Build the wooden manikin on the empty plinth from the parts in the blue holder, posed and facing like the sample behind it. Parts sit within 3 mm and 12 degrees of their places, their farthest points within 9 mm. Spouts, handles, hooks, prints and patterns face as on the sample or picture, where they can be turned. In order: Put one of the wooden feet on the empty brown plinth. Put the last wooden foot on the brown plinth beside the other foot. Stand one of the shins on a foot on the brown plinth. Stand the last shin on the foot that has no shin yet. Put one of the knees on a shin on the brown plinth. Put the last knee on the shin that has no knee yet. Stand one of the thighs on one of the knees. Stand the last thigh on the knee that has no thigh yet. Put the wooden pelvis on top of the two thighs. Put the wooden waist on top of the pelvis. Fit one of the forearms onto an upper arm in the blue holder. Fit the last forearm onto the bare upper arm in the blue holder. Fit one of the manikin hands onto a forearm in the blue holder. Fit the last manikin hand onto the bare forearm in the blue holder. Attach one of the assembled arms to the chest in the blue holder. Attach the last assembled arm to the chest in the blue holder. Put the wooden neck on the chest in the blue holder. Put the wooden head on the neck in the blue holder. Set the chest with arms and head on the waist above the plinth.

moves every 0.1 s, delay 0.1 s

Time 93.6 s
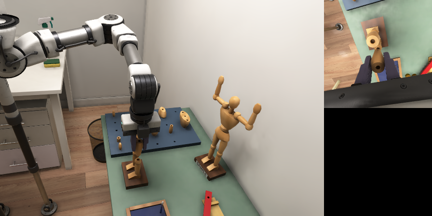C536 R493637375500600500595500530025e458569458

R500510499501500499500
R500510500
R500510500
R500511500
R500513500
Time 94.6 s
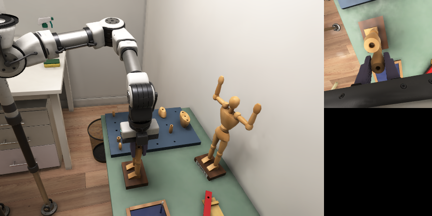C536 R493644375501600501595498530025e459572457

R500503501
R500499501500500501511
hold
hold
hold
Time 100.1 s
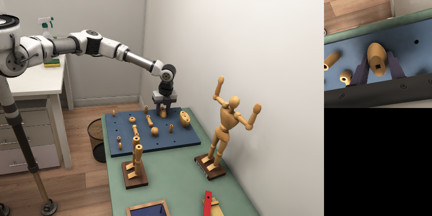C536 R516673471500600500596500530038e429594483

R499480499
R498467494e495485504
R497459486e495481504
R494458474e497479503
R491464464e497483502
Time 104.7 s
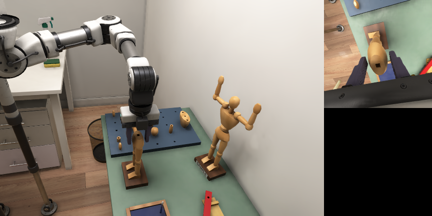C536 R492632380500600500596500529048e455571462

R499456508500500500497
R497467521
R494485535
R492505545
R492518549
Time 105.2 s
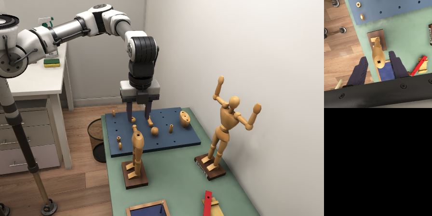C536 R490617389500600500596500529046e447563468

R492526549
R492530547
R492533545e466523523
R492534545
R493535544
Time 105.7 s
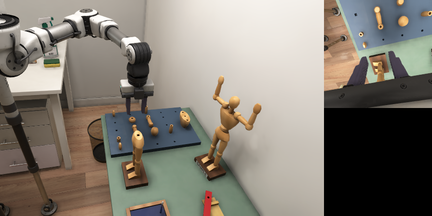C536 R486632417500600500596500529045e428573483

R493536542
R493537542
R493537541
R493538540
R493539538
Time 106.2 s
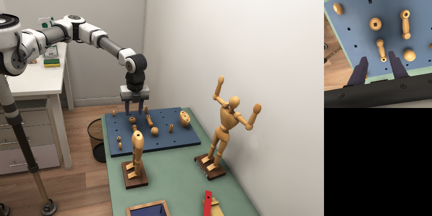C536 R482652440499600500596501529045e411583491

R494538532
R496535523
R498529512
R499523504e498515499
R500513500
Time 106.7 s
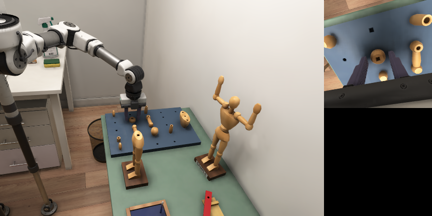C536 R480671452499600500596501529045e402591492

hold
hold
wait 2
R500500500500499500460
R500500500500499500460
R500500500500500500460
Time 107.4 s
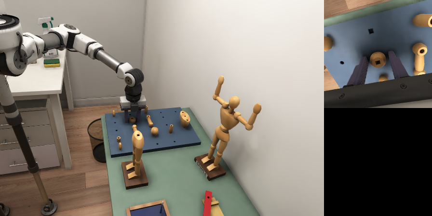C536 R480673452500600500595500530045e402593492

hold
hold
R500500500500500500468
hold
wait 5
R500491500
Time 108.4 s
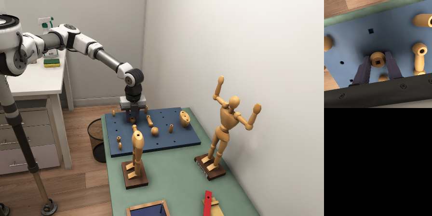C536 R480673452500600500595500530031e402593492

R500480499
R501467495
R502458489
R504456478
R506458470
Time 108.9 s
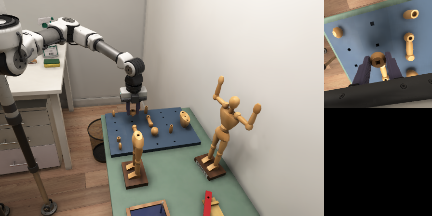C536 R480657449500600500595500530031e402586493

R507461465
R506464462
R506466460e530487490
R507468458
R508471457
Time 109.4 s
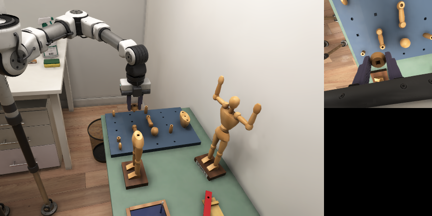C536 R484637429500600500595500530031e415576489

R508472456
R508474455
R508476454
R508479452
R509482451
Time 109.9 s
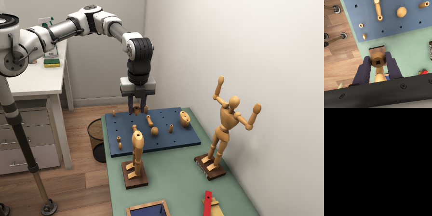C536 R488623404499600500595500530031e434568479

R508488452
R508494456
R506501466
R504505478
R502504489
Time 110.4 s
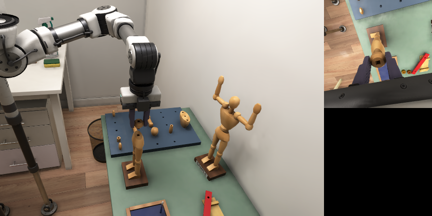C536 R491619382499600501595500530031e452563463

hold
hold
hold
R500505500
R500509500
R499510500
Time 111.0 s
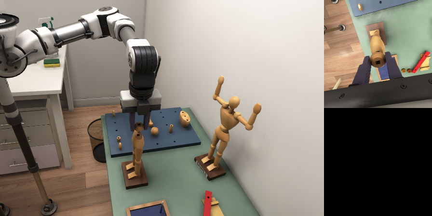C536 R492620380500600500595500530031e454564462

R499509500
R500510500
R500511500
R500514501
R500515501
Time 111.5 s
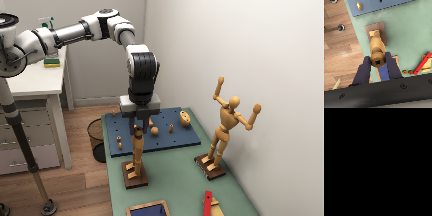C536 R492625380500600500595500530031e454566462

R500512501
hold
hold
R500505501
R500500501501500501510
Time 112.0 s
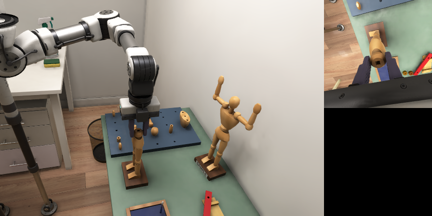C536 R492626380500600500595500530031e454567462

R500499501
hold
hold
hold
hold
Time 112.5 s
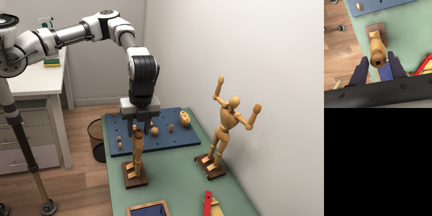C536 R492626380500600501595500530041e454566462

hold
hold
R500490500
R501480501
R504475506
R508477514500500500490
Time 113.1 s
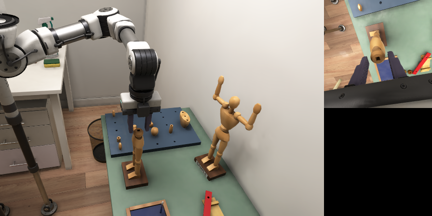C536 R492620381500600501595500530041e454564462

R516491527
R522507538
R523518542e486516518
R524523541e488519516
R523526540
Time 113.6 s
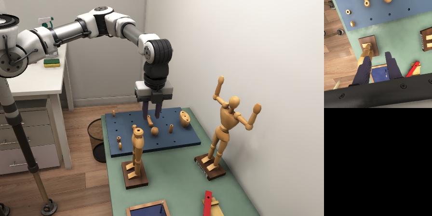C536 R502621398499600500595501530031e448565468

R522528540
R522530539500500499500
R522531538
R521531536
R521532536
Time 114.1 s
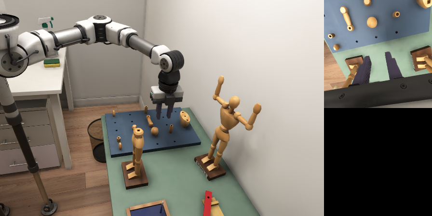C536 R514637419500600500595500530031e443575474

R520534535
R519536534
R517537530
R514537524
R509538514
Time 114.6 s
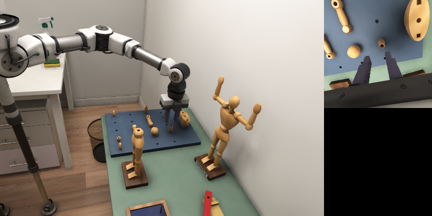C536 R524656436500600500595500530031e443585474

R503538505
R500531500
R500522500
R500511500
hold
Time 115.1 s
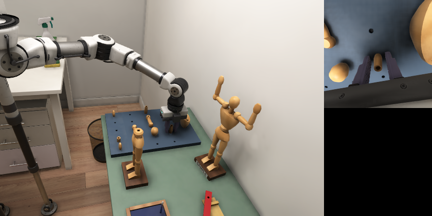C536 R526672439500600500595500530031e444594472

hold
hold
R500500500
R500500500500500500469
hold
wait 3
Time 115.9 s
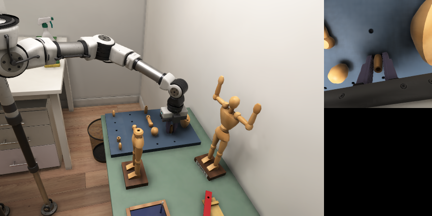C536 R526672439500600500595500530017e444594472

hold
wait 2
R500491500
R500481500
R498467502
R493459505
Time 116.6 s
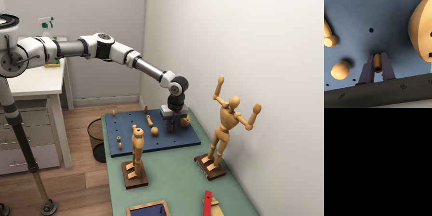C536 R526669439500600500595500530016e444592473

R484462513e482484515
R473474520e473489520
R465491526
R461505529
R462515528
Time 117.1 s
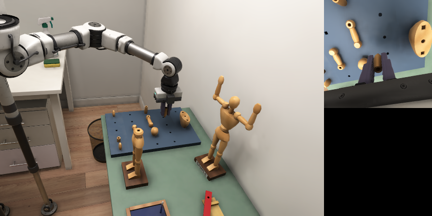C536 R515653447501600500595499530016e432584482

R466519525500500501500
R474516518
R483511512
R492506506
hold
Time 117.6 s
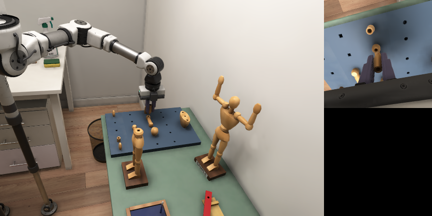C536 R499661459500600500595500530016e416586489

hold
hold
R500504500
R500509500
R500510500
R500510500
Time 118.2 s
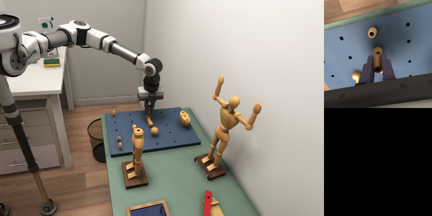C536 R499663459500600500595500530016e416588489

R500510500
R500511500
R500512500
R500513500
hold
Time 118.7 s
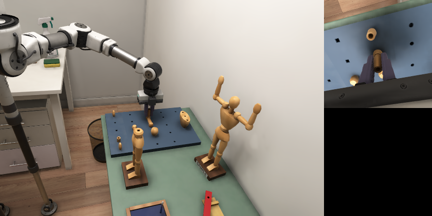C536 R499668459500600500595500530016e416590489

R500510500
hold
hold
R500505500
R500500500500500500511
hold
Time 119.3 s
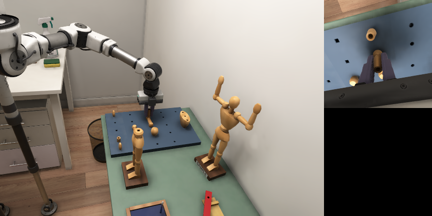C536 R499668459500600500595500530016e416590489

hold
R499499500
hold
hold
hold
R500491500500500500505
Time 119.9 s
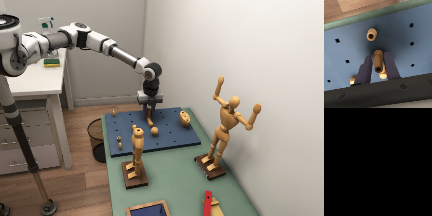C536 R499667459500600500595500530027e416589489

R501480500
R500467501
R499462504e496483502
R496471513e491490503
R493487521e487496504
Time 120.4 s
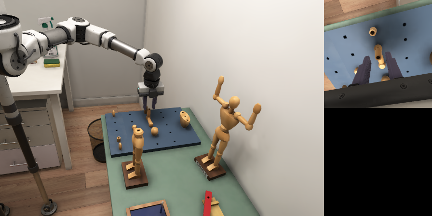C536 R498655460500600500595500530032e414583490

R492510526
R493529524
R495540515
R498542505
R500534501500500500500
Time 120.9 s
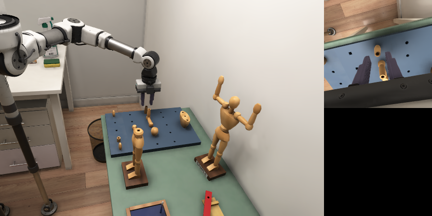C536 R495662471500600500595500530032e409587491

R500522500
R500511500
hold
hold
hold
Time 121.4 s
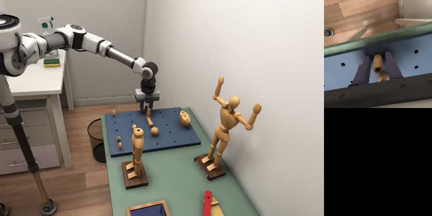C536 R495673471500600500595500530032e410592491

R500500500500500500469
hold
hold
hold
hold
hold
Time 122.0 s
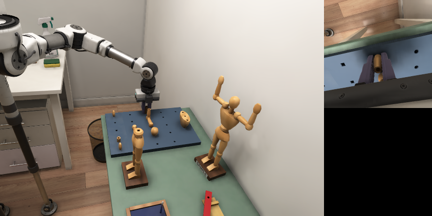C536 R495673471500600500595500530016e410592491

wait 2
R500491500
R500480499
R499467494
R498460488
R497460477
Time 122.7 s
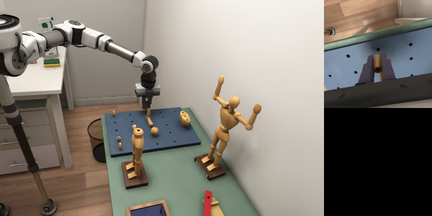C536 R495662469500600500595500530016e409588491

R495465466
R494478456e508492498
R493492450
R492505448
R493513450
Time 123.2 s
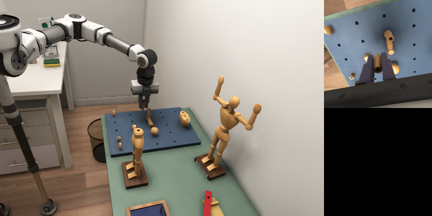C536 R491650448500600500595500530016e412581491

R494519453
R494522459
R495520471
R497515482
R499508492
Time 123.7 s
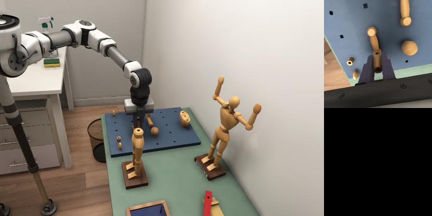C536 R488660427500600500595500530016e422586487

hold
hold
hold
R500504500
R499509500
R499510500
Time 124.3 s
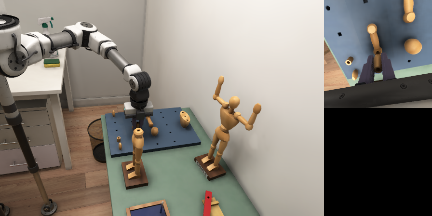C536 R488663426500600500595500530016e423587486

R500509501
R501510501
R500511500
R500512500
R500513500
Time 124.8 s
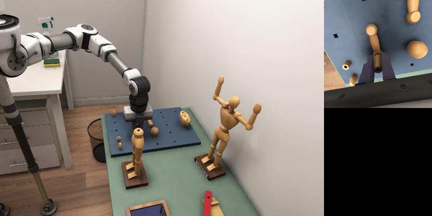C536 R488667426500600500595500530016e424589486

hold
hold
R500504500
R500500500500500501511
R500499500
